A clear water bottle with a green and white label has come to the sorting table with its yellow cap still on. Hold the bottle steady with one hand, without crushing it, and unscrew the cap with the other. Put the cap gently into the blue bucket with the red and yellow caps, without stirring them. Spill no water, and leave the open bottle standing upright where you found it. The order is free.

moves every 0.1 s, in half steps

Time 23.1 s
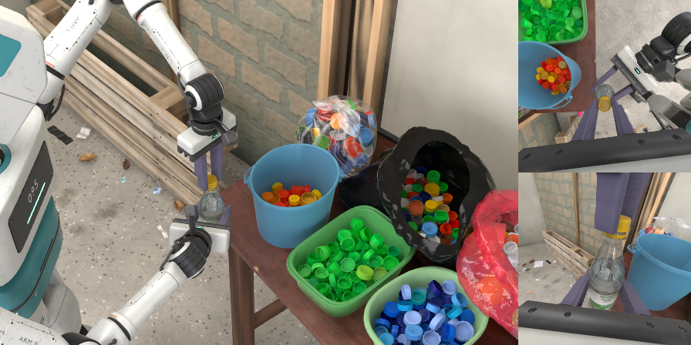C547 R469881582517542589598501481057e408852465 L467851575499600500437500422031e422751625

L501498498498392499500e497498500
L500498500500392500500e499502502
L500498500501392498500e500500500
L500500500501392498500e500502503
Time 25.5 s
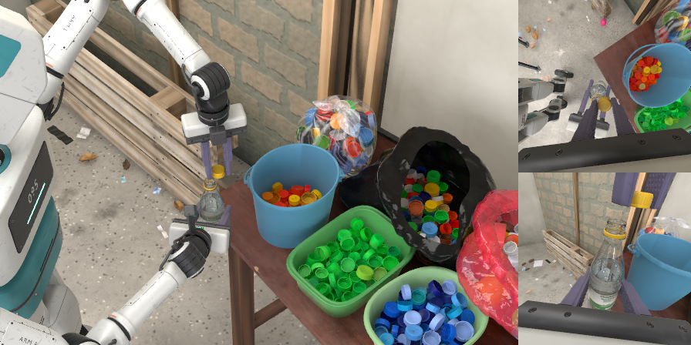C547 R469881582518543589598500481057e408852465 L473846577502600500598498519031e421749623

L554518517505570493500
L556520518506570492500
L557518516506570492500
L556518518505570493500
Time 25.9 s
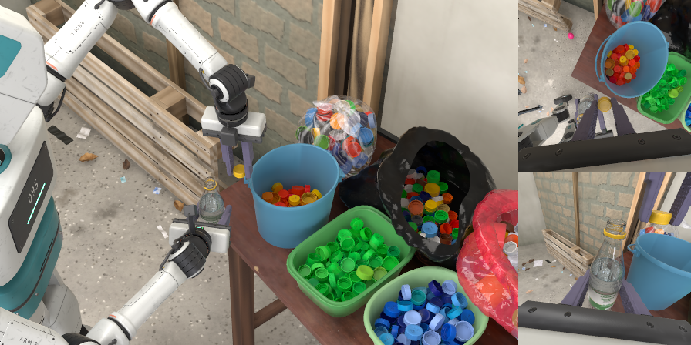C547 R469881582518543589598500481057e408852465 L486850580507600501594494467031e426754623

L559520517506570495500e523534502
L563522518507570493500
L571524524509572494500
L578524526509570494500
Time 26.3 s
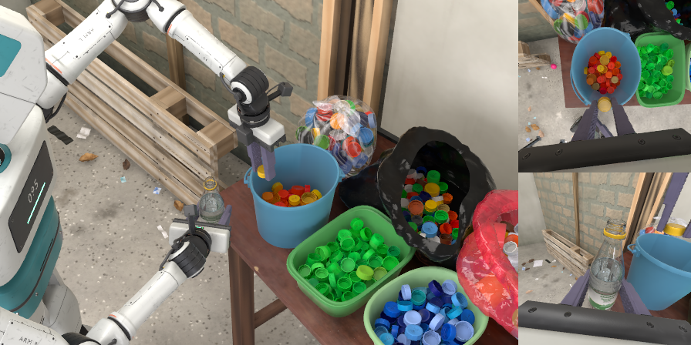C547 R469881582518543589598500481057e408852465 L500854585511599502564494423031e433762622

L580526525508562496500
L577526523507550497500
L557518516504534498500
L535510510502520497500
